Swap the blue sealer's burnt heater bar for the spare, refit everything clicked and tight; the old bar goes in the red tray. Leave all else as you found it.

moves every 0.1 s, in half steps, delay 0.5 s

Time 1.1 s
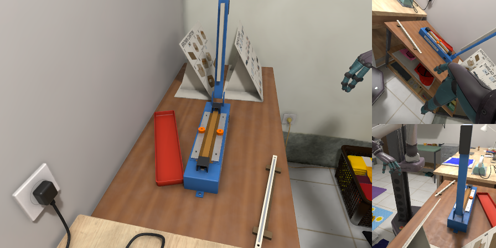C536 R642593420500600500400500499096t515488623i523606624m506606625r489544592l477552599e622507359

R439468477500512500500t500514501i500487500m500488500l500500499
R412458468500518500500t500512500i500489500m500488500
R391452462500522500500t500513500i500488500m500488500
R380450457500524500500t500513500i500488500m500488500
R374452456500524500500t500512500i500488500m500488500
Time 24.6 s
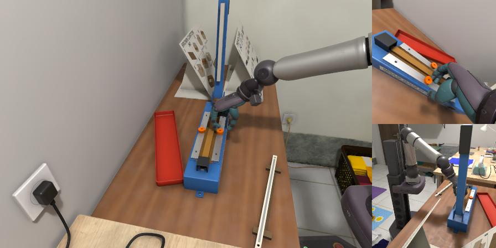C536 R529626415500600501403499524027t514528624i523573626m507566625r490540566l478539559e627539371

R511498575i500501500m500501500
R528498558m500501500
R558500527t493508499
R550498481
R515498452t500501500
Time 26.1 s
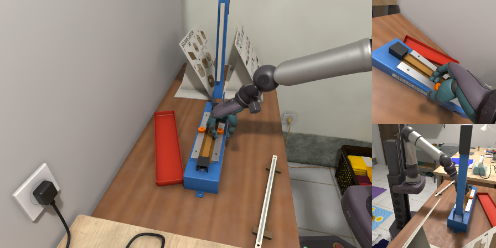C536 R525626407500600501403500523024t515527625i524565625m507568625r490540566l478539559e626538369

R521498520
R535500543
R528500566
R515500574
R533498553t495504499
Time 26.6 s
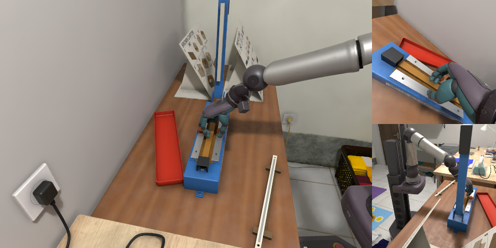C536 R520626408500600500403500523024t515527625i524566625m506566625r490540566l478539559e622540372

R558500515t498507499
R546498472t499502499
R510498447t500501500
R491500429
R491502419t501499500
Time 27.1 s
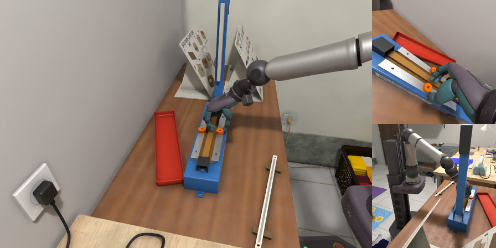C536 R524626418500600500403500523028t515524625i524566625m506566625r490540566l478539559e624541375

R473500448i499491499
R446502482i499497499m500492498e465514524
R459500525i500499500m500493498
R495500550i500501500m500498499
R512498567m500501500
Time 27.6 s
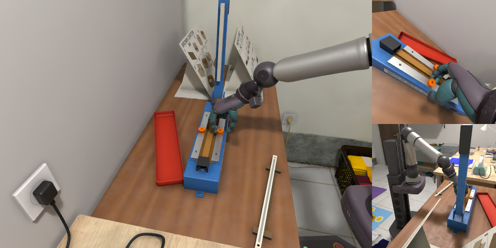C536 R528626412500600501403499523028t514528624i524571626m506571626r490540566l478539559e627539371

R513498572m500501501
R533498553t496505500m500501501
R559500513t498507499
R546498474t499503500
R508498447t500501500
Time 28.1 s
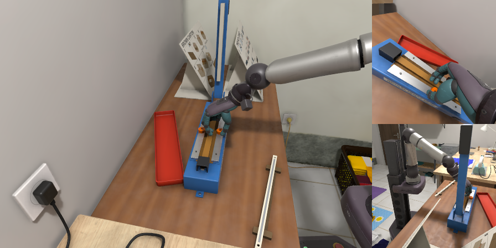C536 R523626412501600500403500523025t518525624i524566625m506565625r490540566l478539559e624540373

R491500429t501499500
R491502417
R473500446i500492499
R447502480m500491498
R459500525i500499500m500493498
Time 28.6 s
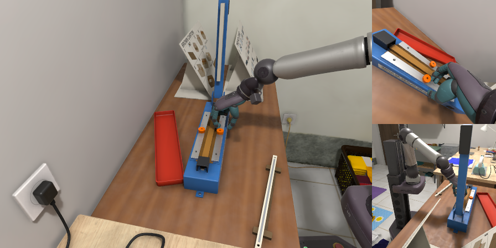C536 R530626418500600501403499523024t514528624i523568626m506566626r490540566l478539559e628540374

R493500550i500501500m500499499
R512500567m500501500
R513498574
R533498551t497505499
R557500513t498507499
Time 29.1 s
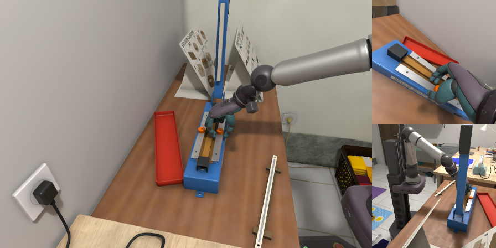C536 R523626408500600501403500523024t515527624i524565625m506566626r490540566l478539559e626539370

R546498472t499502500
R508498447
R490500431t501499500
R491502419i501495499
R473500448i500492499e487498492
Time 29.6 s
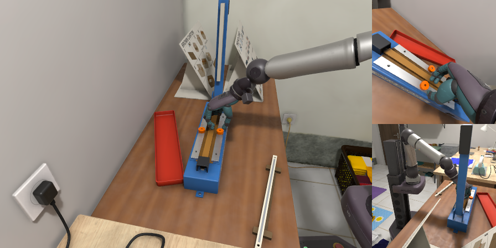C536 R526626419500600500403500523025t515526624i524566625m506566625r490540566l478539559e625542377

R447502480i500497499m500492498
R461500525m500494498
R495500550i500501500m500499499
R512498567
R511498571t499501500m500501501
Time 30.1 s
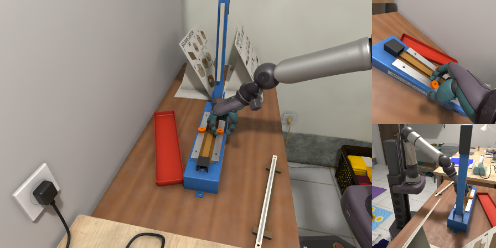C536 R528626409500600501403500523028t515527624i524567625m506573627r490540566l478539559e628538369

R532498549
R559500513t499507499
R546498472500502500500t500502500
R507498449500506500500
R485500428500518500500
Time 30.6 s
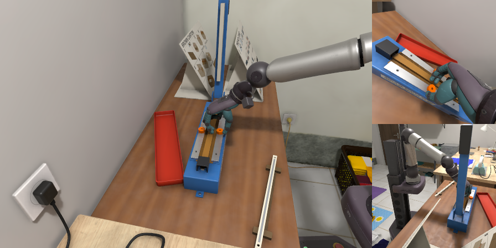C536 R524626415500600500403500523030t517521625i524566625m506566625r490540566l478539559e625541375

R483502416498528500500
R464500453500540500500i500493499
R442500493500542500500m500493498
R466498530500532500500i500499500m500494498
R511498539i500501500m500499499
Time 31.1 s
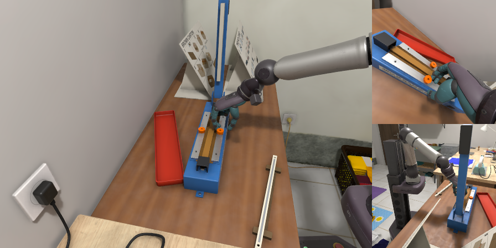C536 R529626416500600500403500526027t515528624i524573626m506566625r490540566l478539559e629540373

R537498529
hold
R511498504t499500500m500501501
hold
hold
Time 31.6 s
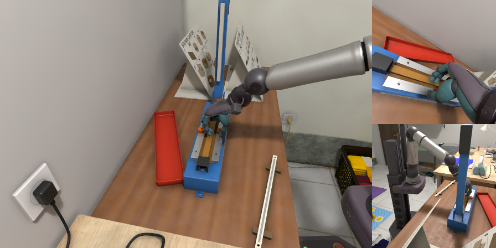C536 R522626410500600500412500548023t515528624i524565625m506566625r490540566l478539559e620538365

Rt500506500i500496500m500495500
Rm500494500
Ri500496501m500494500
Rt500502499i499500500m500498499
Rt501507498i499498499m500497498r500500499
Rt501512496i499496498m500495497r500500497l501500497
